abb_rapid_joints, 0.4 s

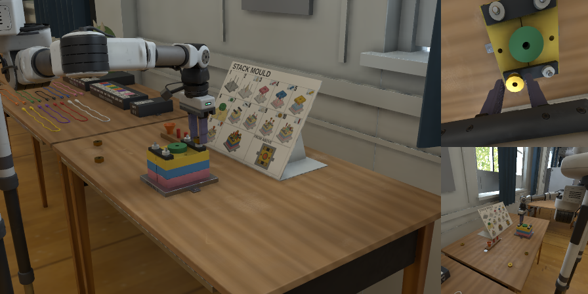R joints 71 102 -94 118 -82 80 26, 663 -92 128, 2 1 -100, -33 94 0, 37. Torso joints 653. Base. Camera 384 -1382 564, 24 91 -33, 96 -26 -2
MoveAbsJ [71.4,102.0,-94.4,118.2,-81.8,79.6,26.3], vmax, fine, tool0;
g_MoveTo 37.1;
Set_torso [653.0];
Set_base [0.0,0.0,0.0];

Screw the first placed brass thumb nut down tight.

MoveAbsJ [71.6,99.6,-93.1,118.2,-83.4,81.8,-25.8], vmax, fine, tool0;
Set_base [0.1,0.0,0.0];
